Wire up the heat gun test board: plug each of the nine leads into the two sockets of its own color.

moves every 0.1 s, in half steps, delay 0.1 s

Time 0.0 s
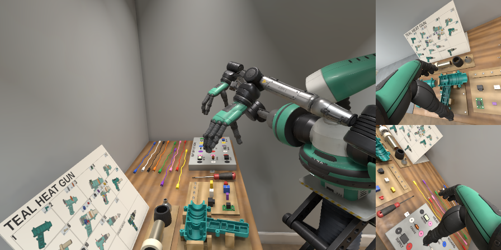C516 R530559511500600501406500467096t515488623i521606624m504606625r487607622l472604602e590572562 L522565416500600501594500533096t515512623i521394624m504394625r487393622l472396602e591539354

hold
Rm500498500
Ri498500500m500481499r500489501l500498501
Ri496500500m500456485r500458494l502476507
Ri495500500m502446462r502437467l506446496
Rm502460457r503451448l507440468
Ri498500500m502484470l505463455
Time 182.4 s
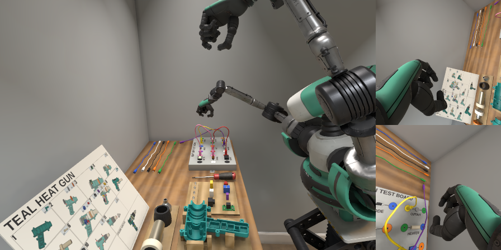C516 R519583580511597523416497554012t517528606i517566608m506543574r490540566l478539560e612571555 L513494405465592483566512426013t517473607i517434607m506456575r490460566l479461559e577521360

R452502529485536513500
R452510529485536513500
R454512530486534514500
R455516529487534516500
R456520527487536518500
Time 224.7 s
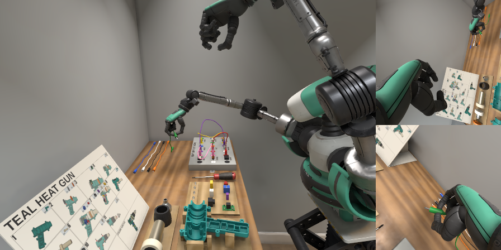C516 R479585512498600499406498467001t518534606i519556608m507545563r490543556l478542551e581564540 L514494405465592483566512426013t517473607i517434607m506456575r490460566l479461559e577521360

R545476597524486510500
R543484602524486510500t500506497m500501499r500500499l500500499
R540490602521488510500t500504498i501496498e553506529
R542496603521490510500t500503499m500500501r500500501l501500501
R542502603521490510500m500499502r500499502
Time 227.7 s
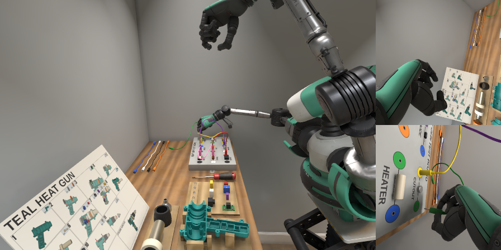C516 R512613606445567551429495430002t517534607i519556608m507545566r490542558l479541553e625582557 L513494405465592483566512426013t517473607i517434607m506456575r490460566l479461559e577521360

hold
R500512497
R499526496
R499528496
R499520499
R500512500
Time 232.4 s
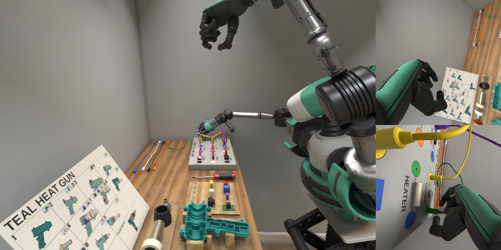C516 R515615602445567550429495430013t517527607i517567608m506543574r490540567l478540558e631583556 L514494405465592483566512426013t517473607i517434607m506456575r490460566l479461559e577521360

R507402493r499500500
R504434496r500500499l500500501
R501474499
hold
hold
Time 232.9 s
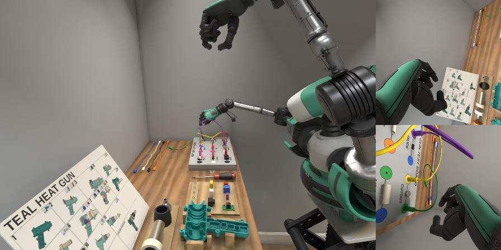C516 R516601601445567550429495430012t517528607i517566608m506543575r490540567l479539559e631582556 L514494405465592483566512426013t517473607i517434607m506456575r490460566l479461559e577521360

hold
hold
hold
R500502500
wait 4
Re499506501
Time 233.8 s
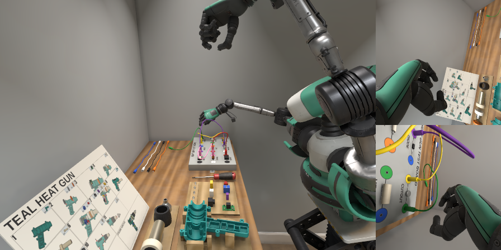C516 R516601601445567551429495430012t517528607i517566608m506543575r490540567l479539560e631582556 L514494405465592483566512426013t517473607i517434607m506456575r490460566l479461559e577521360

hold
R500502500e497514500 Le499502501
Re499512499
R499498499
Re497510500 Le497502500
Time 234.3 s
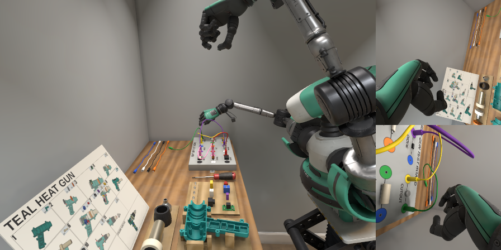C516 R516602602445567551429495430012t517528607i517566608m506543575r490540567l479539560e630584557 L514494405465592483566512426013t517473607i517434607m506456575r490460566l479461559e576521361

R499500499
Re497512500 Le497500497
hold
hold
hold
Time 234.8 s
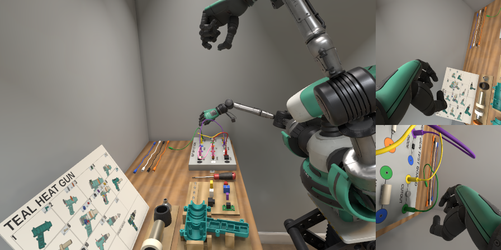C516 R516602602445567551429495430012t517528607i517566608m506543575r490540567l479539560e630586556 L514494405465592483566512426013t517473607i517434607m506456575r490460566l479461559e576521360

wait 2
B504500500
B512500499
B521500499
B529499499
B534499499
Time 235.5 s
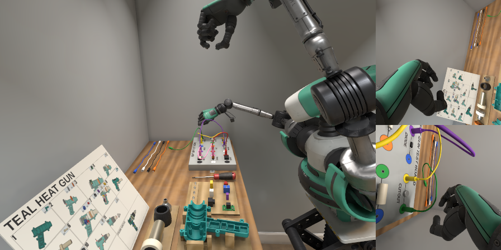C516 R514601602445566551429495430012t517528607i517566608m506543575r490540567l479539560e626586557 L511493406464592483566512426013t517473607i517434607m506456575r490460566l479461559e572521361

B535499498
R500500500 B531500498
B524500499
B515500499
hold
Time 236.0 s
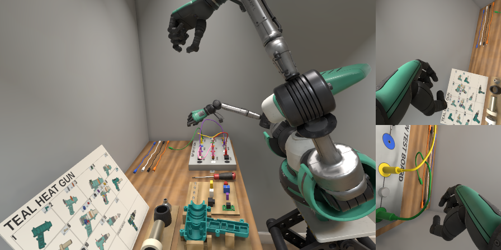C516 R496602605446567551428495431012t517528607i517566608m506543575r490540567l479539560e609586559 L491494408465592483566512426013t517473607i517434607m506456575r490460566l479461559e554521363

hold
hold
hold
hold
R497500500
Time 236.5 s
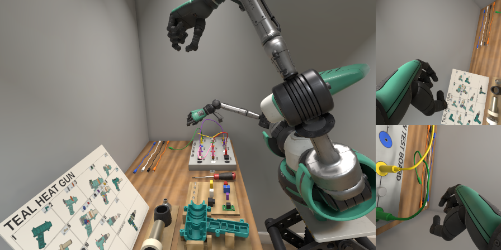C516 R497601605446566551428495431012t517528607i517566608m506543575r490540567l479539560e610586559 L492494408464592484566512426013t517473607i517434607m506456575r490460566l479461559e554521363

R500496500 L499504501e489508503
Re497512500 L500510500e473524510
Re494524500 L497522500e463540515
R500500500e492534500 L493532499e462550519
Re487540502 L494536500e465554522
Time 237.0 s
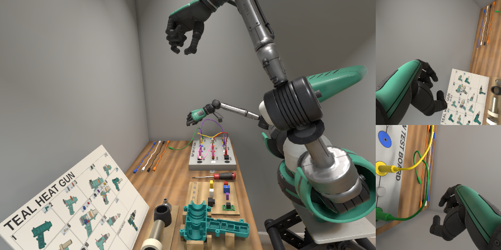C516 R496601605446567551428495431012t517528607i517566608m506543575r490540567l479539560e608590559 L491497409465592484566512425013t517473607i517434607m506456575r490460566l479461559e547528365

Re484542502 L500538500e468554522
Re484542502 L503534500e473550521
R501498499e484536502 L507528499e479542521
R500498500e487528502 L507522499e486532517
R500502500e490520501 L507514499e494520509
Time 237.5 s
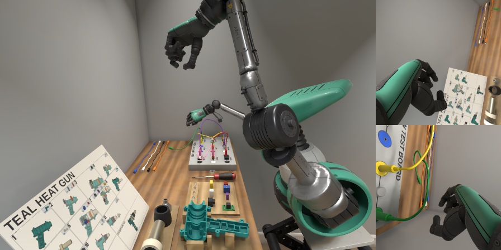C516 R496601605446567551428495431012t517528607i517566608m506543575r490540567l479539560e605598559 L491506409465592484566512425013t517473607i517434607m506456575r490460566l479461559e541539369

L507502499
L507496499
hold
hold
hold
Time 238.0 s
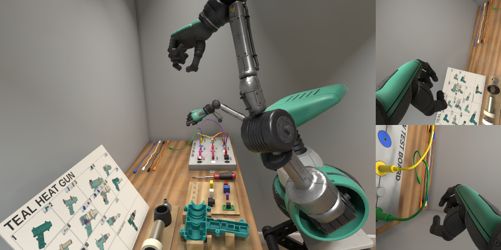C516 R496601605446566551428495431012t517528607i517566608m506543575r490540567l479539560e604601559 L492507408465592484566512425013t517473607i517434607m506456575r490460566l479461559e541541371

R496498499496514496500
R493492496491528492500
R490488493487536490500
R489492494487538490500
R487492493487538490500
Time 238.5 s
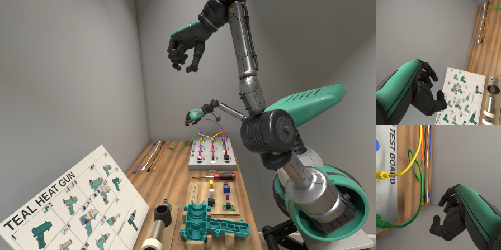C516 R495600604457572555418495443012t517528607i517566608m506543575r490540567l479539560e603599560 L492507408465592483566512425013t517473607i517434607m506456575r490460566l479461559e541541371

R486492494486536492500
R486494492484536493500
R486494492486536494500
R484494490486536494500
R483494492486538497500
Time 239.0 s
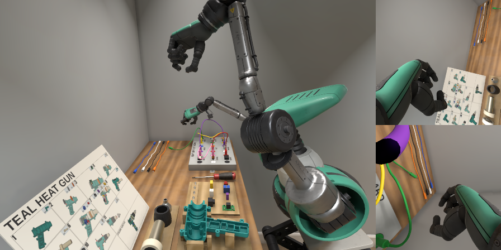C516 R492599602483581555403496476012t517528607i517566608m506543575r490540567l479539560e595594560 L492507408465592483566512425013t517473607i517434607m506456575r490460566l479461559e541541371

R483496492484538499500 L500500500
R483496492484536499500
R482496490484536499500
R482496490484536499500
R482498490484536501500
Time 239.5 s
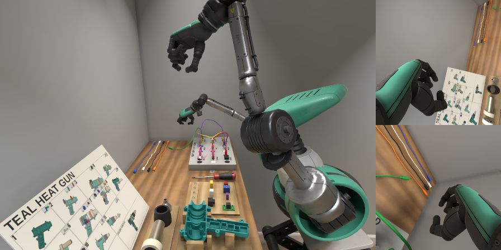C516 R489598600501589546401496509012t517528607i517566608m506543575r490540567l479539560e586589558 L492507409465592483566512425013t517473607i517434607m506456575r490460566l479461559e541541371

R482498490486536503500e467476490
R482498490484536504500e470476490
R482496490486536506500
R482500490486536506500
R482502490486536506500
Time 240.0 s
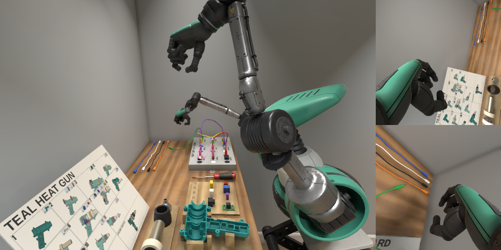C516 R484598597510594531409496541012t517528607i517566608m506543575r490540567l479539560e578584556 L492507408465592483566512425013t517473607i517434607m506456575r490460566l479461559e541541370

R480502489486538506500
R480502489487538507500
R480504489489536509500
R482504490489536511500
R482504490489536511500
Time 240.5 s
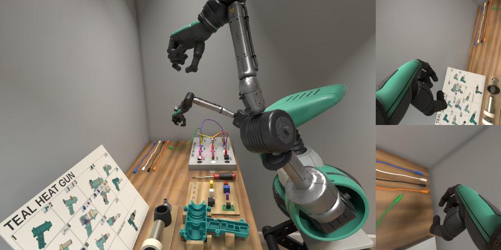C516 R479599593512598516427498569012t517528607i517566608m506543575r490540567l479539560e570581552 L492507408465592484566512425013t517473607i517434607m506456575r490460566l479461559e541541370

R483504489490536510500
R482506487492536511500e477486486
R482506487492536511500e477490486
R483506489492536514500e480496489
R482508487493536516500
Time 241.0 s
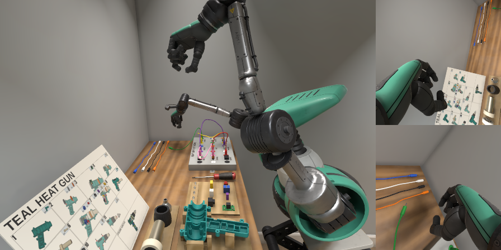C516 R474601590504600505453498588012t517528607i517566608m506543575r490540567l479539560e564579549 L492507408465592483566512425013t517473607i517434607m506456575r490460566l479461559e541541371

R483510489494536514500
R483510489496536513500
R483512489496536513500
R483512489497536514500
R483514489499538516500
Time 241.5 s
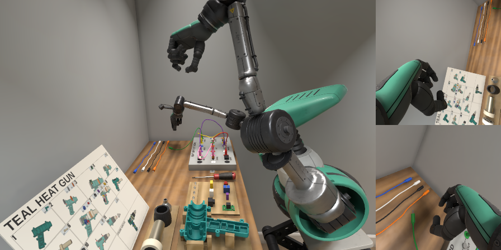C516 R470604587493600501481498598012t517528607i517566608m506543575r490540567l479539560e560580547 L492507408465592483566512425013t517473607i517434607m506456575r490460566l479461559e541541371

R484514490499538516500
R486514489499536516500
R484516487501536516500
R486518489501536516500e480500489
R486520489503536514500
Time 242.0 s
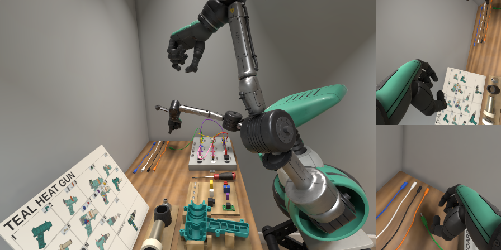C516 R465608584480598504514499599012t517528607i517566608m506543575r490540567l479539560e554581544 L492507408465592483566512425013t517473607i517434607m506456575r490460566l479461559e541541371

R487518490504536516500
R487522490506536514500
R489522492506538514500
R489524492506536514500
R490526490507536513500
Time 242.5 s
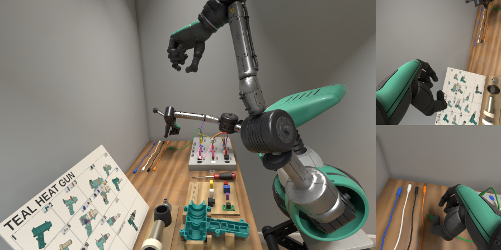C516 R461614582469593517548499588012t517528607i517566608m506543575r490540567l479539560e547583538 L492507409465592483566512425013t517473607i517434607m506456575r490460566l479461559e541541371

R491526492509536511500
R491530492509538511500
R493530493509534511500
R496518496507522507500
R499506499
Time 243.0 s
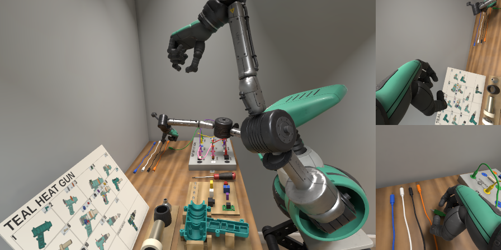C516 R458621581467588534572500569012t517528607i517566608m506543575r490540567l479539560e539587530 L492508408465592483566512425013t517473607i517434607m506456575r490460566l479461559e541541371

hold
hold
hold
hold
R516522507500498500500
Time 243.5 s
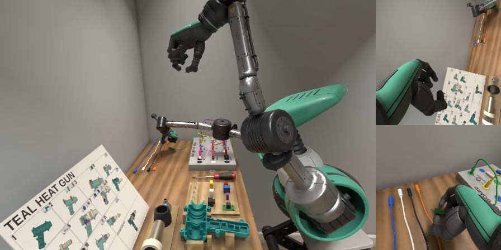C516 R458621581467588535573500568012t517528607i517566608m506543575r490540567l479539560e538588530 L492507409465592483566512425013t517473607i517434607m506456575r490460566l479461559e541541371

R528546514e537510548
R533560518500498500500e540514548
R524554513500496500500
R514544506
R507532501
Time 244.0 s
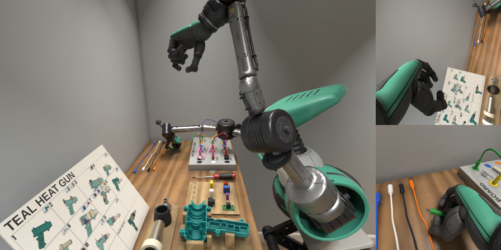C516 R464633584467588535571499570012t517528607i517566608m506543575r490540566l479539560e546590539 L492507409465592483566512425013t517473607i517434607m506456575r490460566l479461559e541541371

R501518499
hold
hold
Rt499500500
Rt499502500i500498501
Rt499505500i500496501
